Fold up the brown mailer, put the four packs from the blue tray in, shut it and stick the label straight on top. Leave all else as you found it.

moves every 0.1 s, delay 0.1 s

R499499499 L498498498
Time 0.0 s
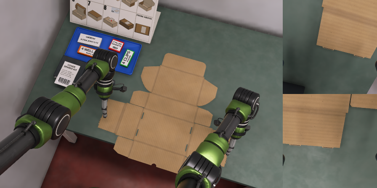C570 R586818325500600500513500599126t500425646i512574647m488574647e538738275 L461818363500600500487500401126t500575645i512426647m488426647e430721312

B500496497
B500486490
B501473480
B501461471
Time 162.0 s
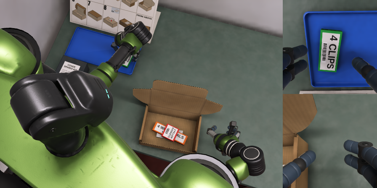C570 R577805326511579561598501482039t500471645i512528647m488528647e511757250 L479831419500600500408500540052t500535645i512466647m488466647e448753343

L500532499500500500500t500493499i500505499m500505499
L499519499t500499500i500502500m500501500
L499509499t500494499i500506499m500506499
L499503499t500490498i500509498m500509499
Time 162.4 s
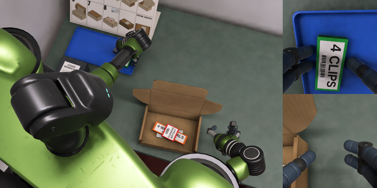C570 R577805326511579561598501482039t500471645i512528647m488528647e511757250 L479837419500600500408500540047t500532645i512469647m488469646e449752346

Lt500488497i500510498m500509498
Lt500502501i500499501m500499501
Lt500504502i500498501
Lt500501501i500499501m500499501
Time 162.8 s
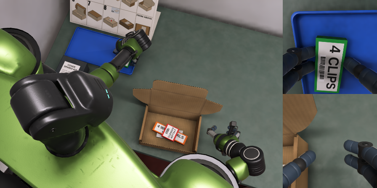C570 R577805326511579561598501482039t500471645i512528647m488528647e511757250 L479838419500600500408500540040t500529645i512472646m488472646e449752346

Lt500494499i500504499m500504499
Lt500488497i500508498m500508498
Lt500487497i500510498m500510498
Li500510498
Lm500510498
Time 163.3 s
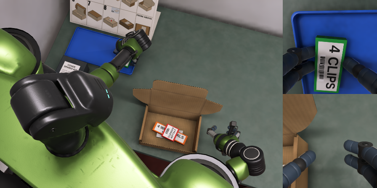C570 R577805326511579561598501482039t500471645i512528647m488528647e511757250 L479838419500600500408500540035t500525645i512474646m488474646e449752346

Li500510498
hold
L499499499
L499493499
L499485499
L500470500
L500460499
L499466499
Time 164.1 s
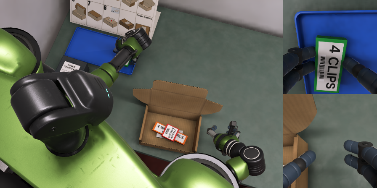C570 R577805326511579561598501482039t500471645i512528647m488528647e511757250 L479832419500600500408500540035t500526645i512474646m488474646e448753343

L499480499
hold
hold
hold
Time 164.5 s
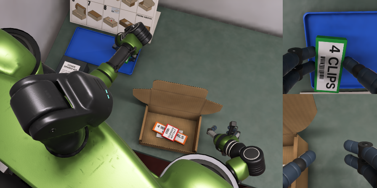C570 R577805326511579561598501482039t500471645i512528647m488528647e511757250 L479825419500600500408500540035t500526645i512474646m488474646e447753342

hold
hold
hold
L499498498
hold
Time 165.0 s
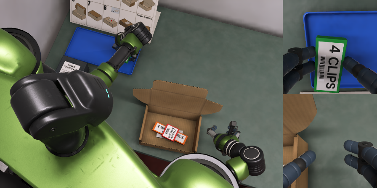C570 R577804326511579561598501482039t500471645i512528647m488528647e511757250 L479825419500600500408500540035t500526645i512474646m488474646e447753342

hold
hold
L494496475501507499500
L489492451503515498500
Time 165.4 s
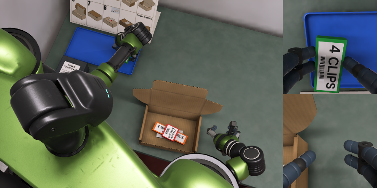C570 R577805326511579561598501482039t500471645i512528647m488528647e511757250 L479825418500600500409500541035t500526645i512474646m488474646e446754341

L484488430503521498500
L482485424504524498500
L481484423502525499500
L482484424501527499500
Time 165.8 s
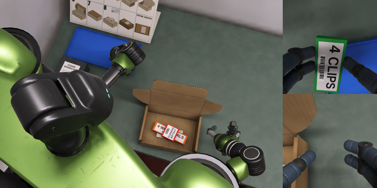C570 R577804326511579561598501482039t500471645i512528647m488528647e511757250 L474821395502600503422500563035t500526645i512474646m488474646e430758317

L484484425500528500500
L485484426500530500500
L489484425500533500500
L495484425500536500500
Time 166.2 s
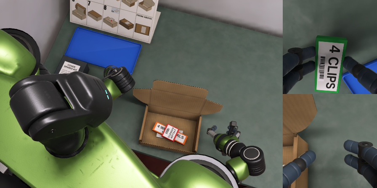C570 R577805326511579561598501482039t500471645i512528647m488528647e511757250 L470816370503600503447499585035t500526645i512474646m488474646e409754301

L510485429500539500500
L527486435500540500500
L546490447501539500500
L560493456501535500500
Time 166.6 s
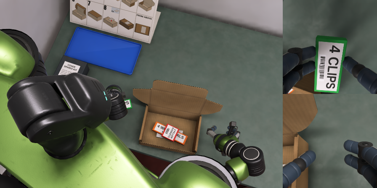C570 R576804326511579561598500482039t500471645i512528647m488528647e511757250 L476811349504600503488497599035t500526645i512474646m488474646e393750308

L569496465500531500500
L574498470499528500500
L576500474499525501500
L576501476498523502500
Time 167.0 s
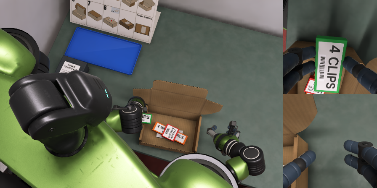C570 R577805326511579561598501482039t500471645i512528647m488528647e511757250 L500810339503600502522497598035t500526645i512474646m488474646e408755317

L576502478498521503500
L571503480498519503500
L551506486499513502500
L527512492499507501500
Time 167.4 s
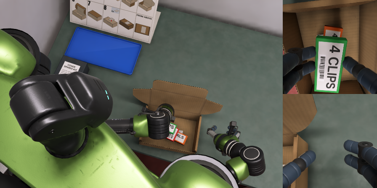C570 R577805326511579561598501482039t500471645i512528647m488528647e511757250 L523812332500600500542500591035t500526645i512474646m488474646e429758318

L509525497
L500537499
L498537499
L498530500
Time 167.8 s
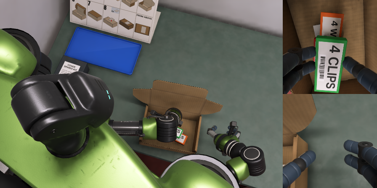C570 R577804326511579561598501482039t500471645i512528647m488528647e511757250 L525822332499600500544501590035t500526645i512474646m488474646e432758318

L499518500
L500510500t500492498i500507499m500507499
Lt500497500i500502500m500502500
L499501499t500501500i500499500m500499500
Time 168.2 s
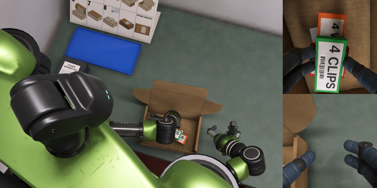C570 R577805326511579561598501482039t500471645i512528647m488528647e511757250 L526827332499600500544501590036t500526645i512473646m488473646e433758318

Lt500502500i500498500m500498500
Lt500503500i500497500m500497500
Lt500504500i500496500m500496500
Lt500506500i500495500m500495500
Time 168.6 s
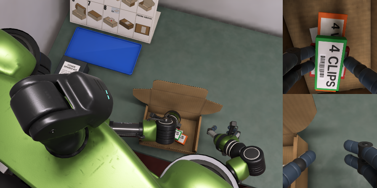C570 R577805326511579561598501482039t500471645i512528647m488528647e511757250 L525827332500600500544501590042t500529645i512470646m488470646e433758318

hold
Lt500504500
hold
hold
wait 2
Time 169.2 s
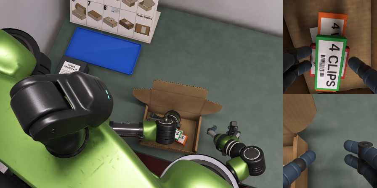C570 R577805326511579561598501482039t500471645i512528647m488528647e511757250 L525827332500600500544501590051t500535645i512467646m488467646e432758318

L499494500
L499486500t500501500i500498500m500498500
L499470500
L499457499
L499456499
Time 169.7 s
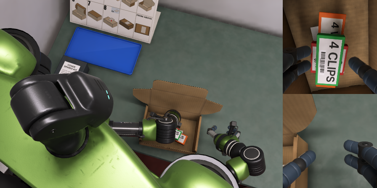C570 R577805326511579561598501482039t500471645i512528647m488528647e511757250 L526821332500600500544500590053t500535645i512465646m488465646e432758318

L495464498502503501500i500501500m500500501
L479476494511517505500t500496500i500503500m500503500
L461485489521533510500t500498500m500503500
L446489485529546513500t500496500i500503500
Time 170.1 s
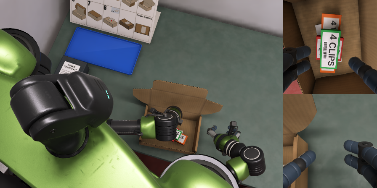C570 R577805326511579561598501482039t500471645i512528647m488528647e511757250 L522810331497600506553497585051t500534645i512466646m488466647e426758318

L439491484532552515500t500499500m500502500
L437491485532554516500t500496500i500503500m500503500
L438491487532554516500t500499500i500502500
L439491489532554516500t500496500i500503500m500503500
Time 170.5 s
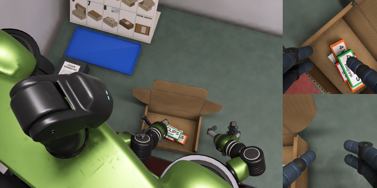C570 R577804326511579561598501482039t500471645i512528647m488528647e511757250 L503806326495590543591487538045t500531645i512469646m488469647e407755327

L443492491530552515500t500500501i500501500m500501500
L459495495521538511500t500501500
Li500499500
Lt500501500
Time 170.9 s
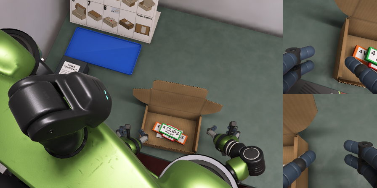C570 R576804326511579561598501482039t500471645i512528647m488528647e511757250 L487804324513573567599498484043t500531645i512471646m488470647e399748346

hold
L500500498500500501500
hold
hold
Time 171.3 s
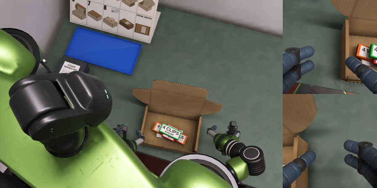C570 R577805326511579561598501482039t500471645i512528647m488528647e511757250 L486804324514572568598500480044t500531646i512470646m488470647e398748346

hold
hold
hold
L499500500 B499499501
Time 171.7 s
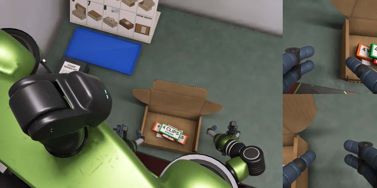C570 R577804326511579561598501482039t500471645i512528647m488528647e511757250 L486804324513572568598500481044t500531646i512470646m488470647e398748346

R499499500500501500500 L499499502500501500500 B498497503
R499499501 L498499504 B497495505
R499499501500502500500 L498499506500502500500 B496492507
R499500502500502500500 L499500509501502500500 B494490509
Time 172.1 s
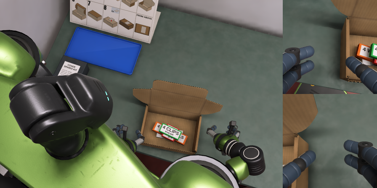C570 R577804326511579561598500482039t500471645i512528647m488528647e512757248 L486804324513573568598500481044t500531646i512470646m488470647e397747344

R499500502500503500500 L499500511501503500500 B493489511
R499500503501503500500 L499500512501503500500 B493488511
R498499504501503500500 L498499513500503500500 B492487512
R498499505500503500500 L498499515500503500500 B492487513
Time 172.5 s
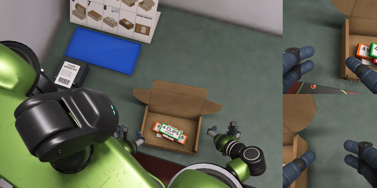C570 R577805326511579561598501482039t500471645i512528647m488528647e515757244 L486804323513572568598500481044t500531646i512470646m488470647e392745335

R498499504500503500500 L498500515500504500500 B492487513
R498500504500503500500 L498500515 B492487512
R498500504500503500500 L498500514500503499500 B493488511
R498500503500503500500 L498499512500503499500 B494489510
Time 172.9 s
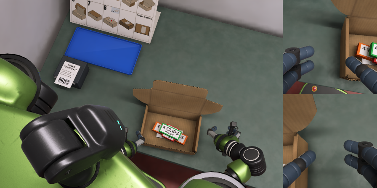C570 R577805326510579561598501482039t500471645i512528647m488528647e518757239 L486804323513572568598500481044t500531646i512470646m488470647e386743323

R499499503 L498499511 B494491509
R499500503500502500500 L498500509500502500500 B495493507
R499499502 L499500507500502500500 B497495505
B498497503
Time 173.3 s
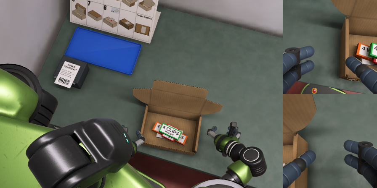C570 R577804325511579561598501482039t500471645i512528647m488528647e520757236 L486804323513572568598500481044t500531646i512470646m488470647e382741314

L499500503
hold
hold
hold
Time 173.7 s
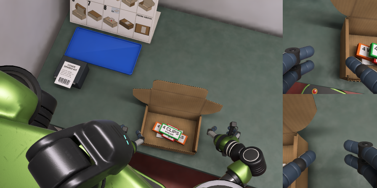C570 R577804326511579561598501482039t500471645i512528647m488528647e520757236 L486804324514572568598500480044t500531646i512470646m488470647e381741312

R500500500
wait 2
L500500500
R499499500500501500500 L499500502500501500500 B498497503
L499500505 B497494506
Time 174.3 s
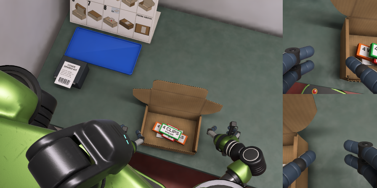C570 R577804326511579560598501482039t500471645i512528647m488528647e520757236 L486804324514572568598500480044t500531646i512470646m488470647e381740311

R499499500 L499499505 B496493507
R500500499500501500500 L500499504500501500500 B497494505
hold
R500500500500501500500 L500499502500501500500
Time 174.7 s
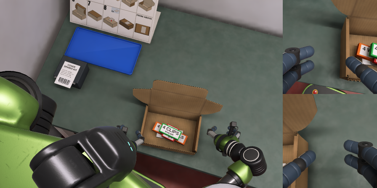C570 R577804325510579561598501482039t500471645i512528647m488528647e522757234 L486804323513572568598500480044t500531646i512470646m488470647e379740303

hold
L499500502
hold
hold
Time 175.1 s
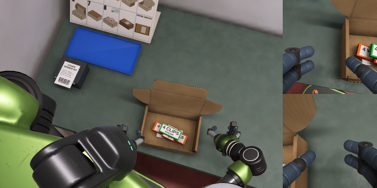C570 R577804326511579560598501482039t500471645i512528647m488528647e522757234 L486804324514572568598500480044t500531646i512470646m488470647e379740303

hold
hold
hold
L499500500 B499499501
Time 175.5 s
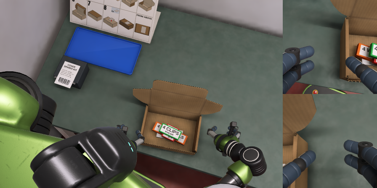C570 R577804326511579560598501482039t500471645i512528647m488528647e522757234 L486804324514572568598500480044t500531646i512470646m488470647e379740303

hold
L499500500
hold
hold
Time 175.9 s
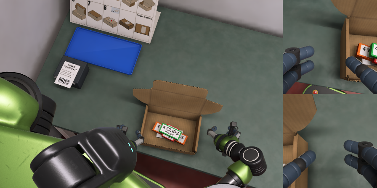C570 R577804326511579560598501482039t500471645i512528647m488528647e522757234 L486804324514572568598500480044t500531646i512470646m488470647e379740302

hold
B499498503
B494489511
B487476524
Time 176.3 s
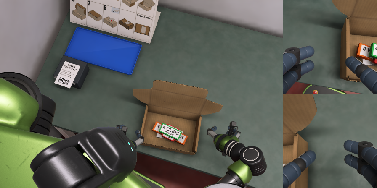C570 R576805326510579560599500483039t500471645i512528647m488528647e523757233 L485804323513573568598500481044t500531646i512470646m488470647e379740299

B480463537
B475454547
B472448553
B472446555
